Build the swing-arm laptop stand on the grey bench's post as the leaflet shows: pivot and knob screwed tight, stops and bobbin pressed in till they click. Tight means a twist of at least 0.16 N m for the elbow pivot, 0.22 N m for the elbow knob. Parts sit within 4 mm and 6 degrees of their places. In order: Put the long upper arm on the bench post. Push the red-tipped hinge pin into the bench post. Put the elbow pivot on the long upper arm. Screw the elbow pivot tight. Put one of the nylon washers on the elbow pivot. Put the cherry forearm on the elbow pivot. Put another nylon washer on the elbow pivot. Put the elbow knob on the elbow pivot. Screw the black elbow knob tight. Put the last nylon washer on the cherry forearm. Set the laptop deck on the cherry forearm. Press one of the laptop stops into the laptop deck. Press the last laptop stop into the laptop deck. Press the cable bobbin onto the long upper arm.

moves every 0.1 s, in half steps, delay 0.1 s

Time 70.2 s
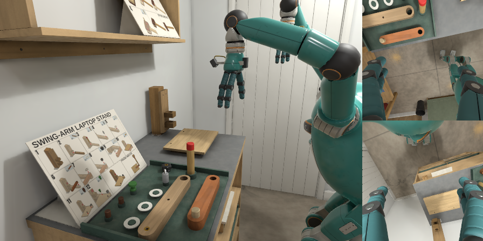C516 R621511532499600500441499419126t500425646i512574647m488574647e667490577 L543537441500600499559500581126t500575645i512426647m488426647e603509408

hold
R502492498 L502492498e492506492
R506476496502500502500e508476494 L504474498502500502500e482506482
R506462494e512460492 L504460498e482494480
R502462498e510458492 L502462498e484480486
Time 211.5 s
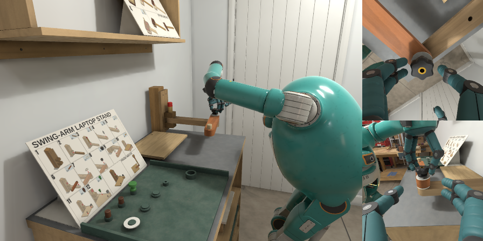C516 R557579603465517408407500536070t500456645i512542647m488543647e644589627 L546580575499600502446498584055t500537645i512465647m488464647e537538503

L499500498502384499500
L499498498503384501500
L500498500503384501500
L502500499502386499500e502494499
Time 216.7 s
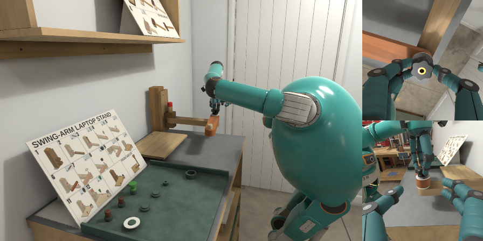C516 R557579603465517408407500536070t500456645i512542647m488543647e644590627 L546580576498600501501499600033t500526645i512476646m488476646e537538504

L500500500500502500500t500496499i500503499m500503499
L502500499500504500500t500501500i500499500m500499500
L502500499500502500500t500502500i500498500m500498500
L500500500500496500500t500503500i500497500m500497500
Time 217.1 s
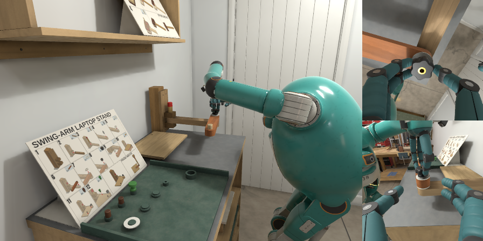C516 R557579603465517408407500536070t500456645i512542647m488543647e644590627 L546580576498600500502500600036t500528645i512474646m488474646e537538504

L500500500500494500500t500504500i500496500m500496500
L500500500500488500500t500509500i500490500m500491500
L500500500502450499500t500507500m500492500
L500500500502410499500i500494500e500494500
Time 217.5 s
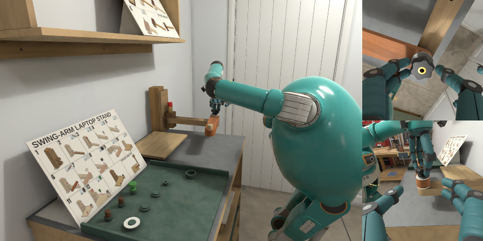C516 R557579603465517408407500536070t500456645i512542647m488543647e644590627 L546580576499600501484499599051t500535645i512466646m488467647e537538504

L497500499502392499500m500497500
L497498499503386501500
L499498498503384501500t500501500
L499500498503386501500e499496498
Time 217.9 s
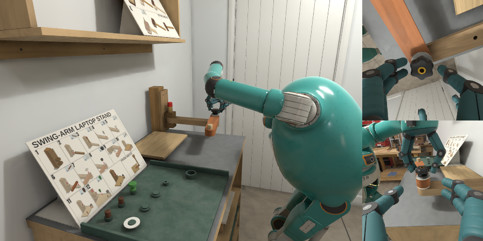C516 R557579603465517408407500536070t500456645i512542647m488543647e644590627 L546580575499600500416499554055t500536645i512464646m488464646e537538504

L500502500502384499500
L500500500504384498500
L499500498502384499500e499496498
L499500498503384501500
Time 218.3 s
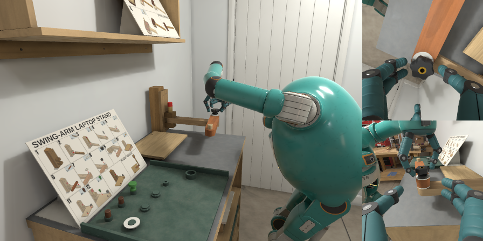C516 R557579603465517408407500536070t500456645i512542647m488543647e644590627 L546580575499600500405499470056t500537645i512464646m488464646e537537503

L502500499503384501500e500490496
L502500499504382498500
L500498500504384498500
L500502500502384499500
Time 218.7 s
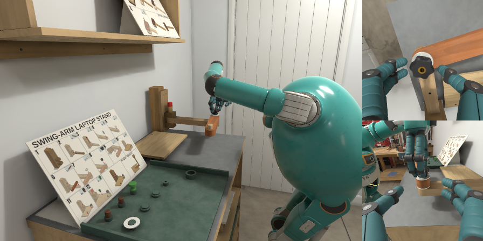C516 R557579603465517408407500536070t500456645i512542647m488543647e644590627 L546580575499600501463501407056t500537645i512464646m488464646e537536503

L502500499502384499500e500494500
L503500501503384501500
L502500499503384501500
L502500499502386499500e502492499
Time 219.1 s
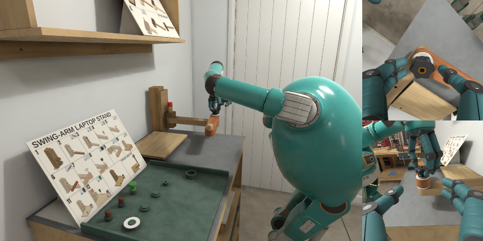C516 R557579603465517408407500536070t500456645i512542647m488543647e644590627 L547580575498600501547501412056t500537645i512464646m488464646e537535503

L500500500504384498500
L499500503504384500500t500496500i500504500m500504500
L501502502502384499500t500488500i500512500m500512500e503492501
L501500502502384499500m500512500
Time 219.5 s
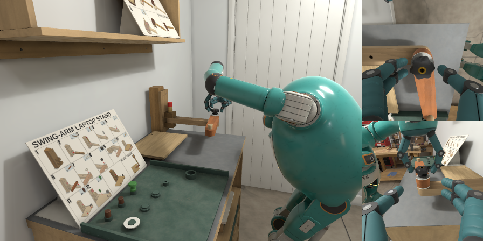C516 R557580603465517408407500536070t500456645i512542647m488543647e644590627 L547581575499600501598501480047t500533645i512468646m488468647e537534503

L500498500503384501500t500488500i500512500m500512500
L500500500503392501500t500500499i500499500m500500499
L498500501502432499500t500495498i500502499m500502499
L498500501500472500500t500489496i500506497m500506497
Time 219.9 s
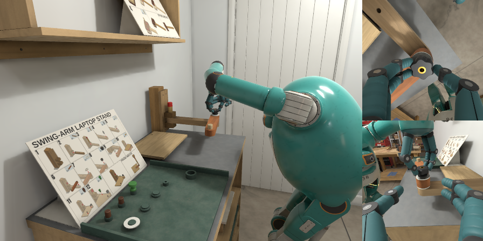C516 R557579603465517408407500536070t500456645i512542647m488543647e644590627 L547580575499600501587501550036t500527645i512474647m488474646e537533503

L498500501500498500500t500487496i500509497m500509497
L498500501500516500500t500485496i500511498m500511498
L497498499500554500500e498494496
L499498498498594501500
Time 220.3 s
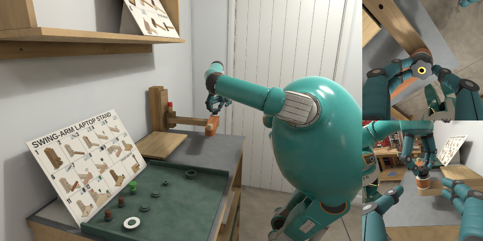C516 R558579603465517408407500536070t500456645i512542647m488543647e644590627 L547580575499600501590501543033t500526645i512476646m488476646e537533503

L500500500498614501500i500510497
L500500500497616499500
L500500500497616499500
L500500500498616501500e498504501
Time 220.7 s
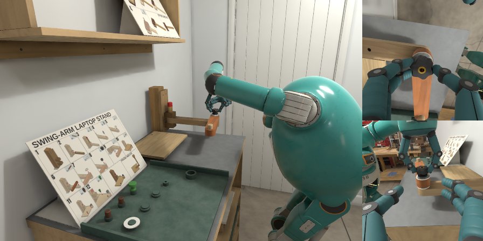C516 R557579603465517408407500536070t500456645i512542647m488543647e644590627 L546580575499600501588501453033t500526645i512476646m488476646e537535503

L500500500498616501500
L500500500496614502500
L500500500496616500500
L500500500496616500500e502502504
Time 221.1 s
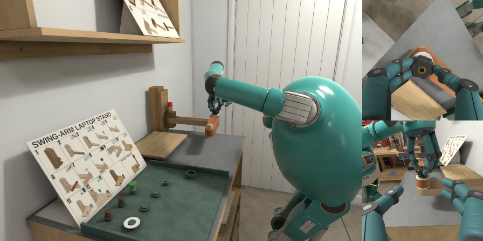C516 R557579603465517408407500536070t500456645i512542647m488543647e644590627 L546580575498600501531501405033t500526645i512476646m488476646e537535503

L500500500497616499500
L500500500497616499500
L500500500496616502500e503500501
L500500500496616502500
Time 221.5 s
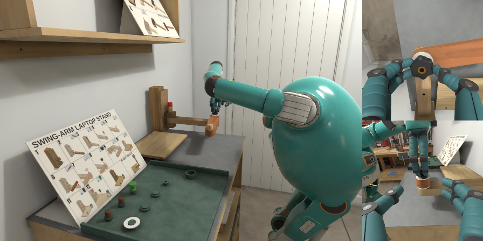C516 R557579603465517408407500536070t500456645i512542647m488543647e644590627 L546581575499600501438500421033t500526645i512476646m488476646e537536503

L500500500497616499500
L500500500497616499500
L500500500496616502500e502498499
L502500499496614502500
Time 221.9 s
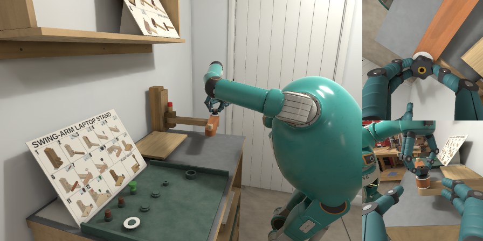C516 R557580603465517408407500536070t500456645i512542647m488543647e644590627 L546581575499600501401500487033t500526645i512476646m488476646e537538503

L500500500498614501500
L500500500498616501500
L500500500498616501500
L500500500496616502500e500498500
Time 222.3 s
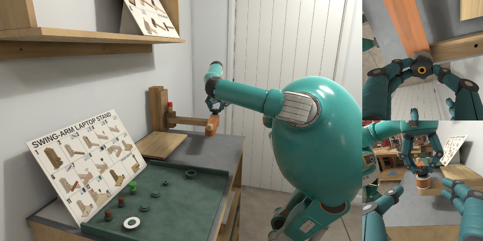C516 R557579603465517408407500536070t500456645i512542647m488543647e644590627 L546581576499600501433499575033t500526645i512476646m488476646e537538504

L500500500498616501500
L500500500498608501500
L500500500498566501500
L500500500500524500500
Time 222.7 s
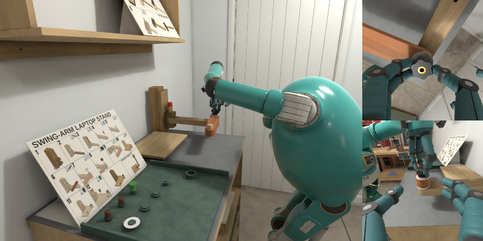C516 R557579603465517408407500536070t500456645i512542647m488543647e644590627 L546581576499600501497499600033t500526645i512476646m488476646e537538504

hold
hold
L498500501500502500500t500489497i500508498m500507498
Lt500496499i500503499m500502499
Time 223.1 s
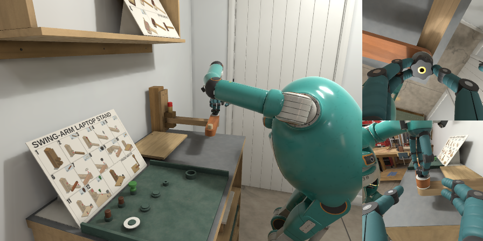C516 R557579603465517408407500536070t500456645i512542647m488543647e644590627 L546581576499600501502499600033t500526645i512476646m488476646e537539504

Lt500501500i500499500m500499500
L500500500500496500500t500502500i500498500m500498500
L499500498500494500500t500503500i500497500m500497500
L500500500500488500500t500504500i500496500m500496500
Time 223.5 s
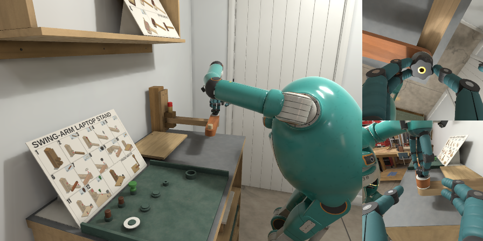C516 R557579603465517408407500536070t500456645i512542647m488543647e644590627 L546581576499600501500499600038t500528645i512473646m488473646e537539504

L498500501501450502500t500510500i500491500m500491500e501494497
L498500501503410501500
L500500500504392500500t500505500
L500500500504386498500e499496498
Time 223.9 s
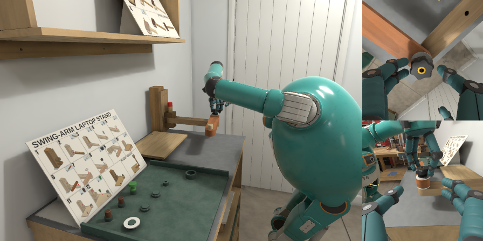C516 R557579603465517408407500536070t500456645i512542647m488543647e644590627 L546581576498600501455498590054t500537645i512466646m488466646e537538504

L497498499502384499500
L497498499502386499500
L500502500502386499500
L499500498503384501500e499494498
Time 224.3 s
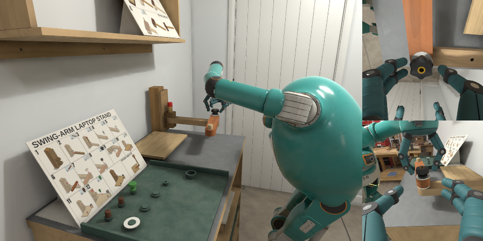C516 R557580603465517408407500536070t500456645i512542647m488543647e644590627 L546581575499600501401498513055t500537645i512465646m488465646e537538504

L499500498503384501500
L499500498504384500500
L500500500504384498500e499494498
L500500500502384499500
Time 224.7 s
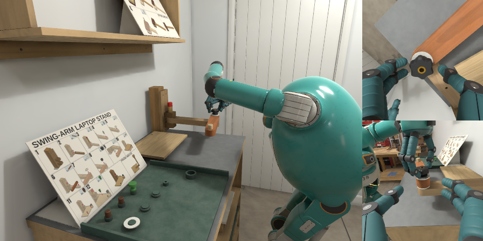C516 R557579603465517408407500536070t500456645i512542647m488543647e644590627 L546581575498600501427499432055t500537645i512465646m488465646e537537503

L502500499503384501500
L502500499504384500500
L500500500504386498500e498494496
L502500499504386498500
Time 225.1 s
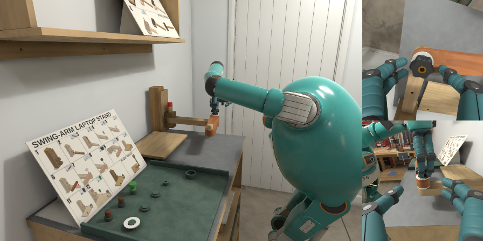C516 R557579603465517408407500536070t500456645i512542647m488543647e644590627 L546581575498600501495501400055t500537645i512465646m488465646e537536503

L502500499503384501500
L502500499503384501500e502494499
L500500500504384498500
L501500502504384498500t500496500i500504500m500504500
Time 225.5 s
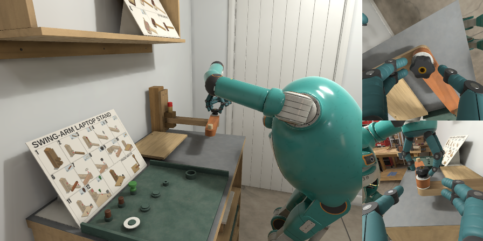C516 R557579603465517408407499536070t500456645i512542647m488543647e644590627 L546580575498600501580502440055t500537645i512465646m488465646e537535503

L501502502503384501500t500488500i500512500m500512500e504490498
L501500502503384501500t500488500m500512500
L500498500504384500500t500488500i500512500m500512500
L500502500504392498500t500499500i500500499m500500499
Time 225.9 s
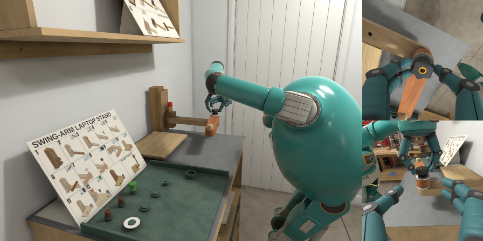C516 R558579603465517408407500536070t500456645i512542647m488543647e644590627 L546580575498600501597502524035t500527646i512474647m488475647e537533503

L500500500502432499500t500494498i500504499m500503499
L500502500500472500500t500488495i500508497m500507497
L500500500500498500500t500486495i500510497m500510497
L499500498500516500500i500511498m500510498
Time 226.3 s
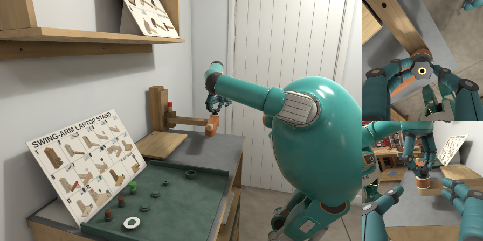C516 R557580603465517408407500536070t500456645i512542647m488543647e644590627 L546581575498600501585501552034t500526645i512474646m488475646e537533503

L499500498498554501500t500491498i500509499m500508499e499496498
L499500498498594501500
L499500498497612499500t500489497i500510498m500509498
L499500498496616500500i500509498m500508498
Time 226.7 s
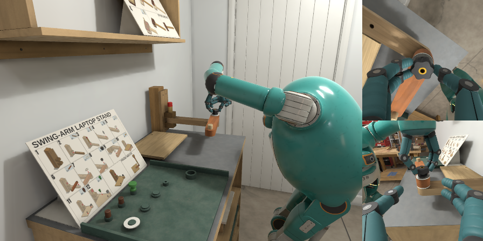C516 R558580603465517408407500536070t500456645i512542647m488543647e644590627 L546581575498600501600502505034t500526645i512475647m488476646e537533503

L499500498496616502500t500487496i500510497m500508498
L499500498498616501500t500485495i500511497m500510497e497504499
L499500498497616499500
L497500499496616500500
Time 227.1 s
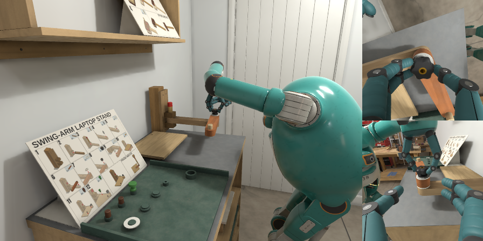C516 R558579603465517408407499536070t500456645i512542647m488543647e644590627 L546580575498600501559502419033t500526645i512475646m488476646e537535503

L497502499496614500500i500511497e501500502
L497500499496614502500
L497500499496616502500
L496500500496616500500
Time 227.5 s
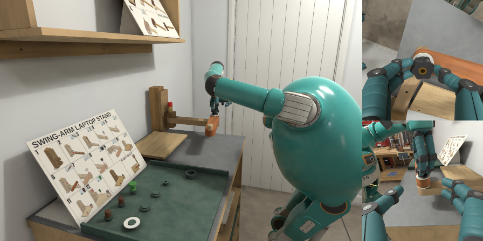C516 R558579603465517408407500536070t500456645i512542647m488543647e644590627 L546581575498600501488501401033t500526645i512475646m488476646e537536503

L496500500496616500500
L496500502496616502500e502498499
L496500502496616502500
L496500502498614501500
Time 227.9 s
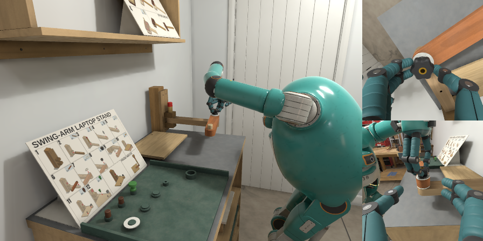C516 R558579603465517408407499536070t500456645i512542647m488543647e644590627 L546581575498600500411499455033t500526645i512475646m488476646e537537503

L497500503498616501500
L497500503496616502500
L497500503496616502500e503496503
L497500503498616501500
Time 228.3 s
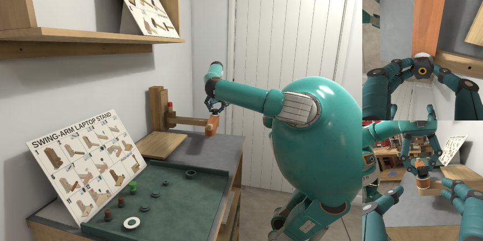C516 R557579603465517408407500536070t500456645i512542647m488543647e644590627 L546581575499600500408499540033t500526645i512475646m488476646e537538503

L497500503498614501500
L500500504498614501500
L500500504498616501500
L501500502498608501500e500496500
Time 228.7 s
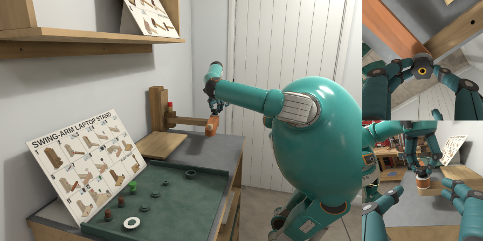C516 R557579603465517408407500536070t500456645i512542647m488543647e644590627 L546581575499600500471500596033t500525645i512475646m488476646e537539504

L501500502500568500500
L501500502500524500500
hold
hold
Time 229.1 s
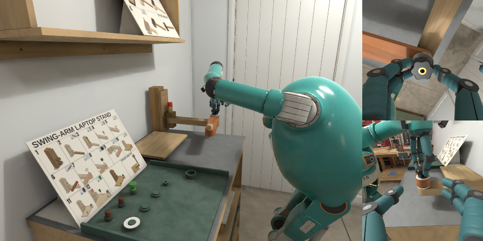C516 R557579603465517408407500536070t500456645i512542647m488543647e644590627 L546581575499600500501500600033t500525645i512475646m488476646e537538504

L501500502501502502500t500489497i500509498m500508498
L501500502500504500500t500496499i500503499m500503499
L501500502502502499500t500501500i500499500m500499500
L500500500502496499500t500502500i500498500m500498500
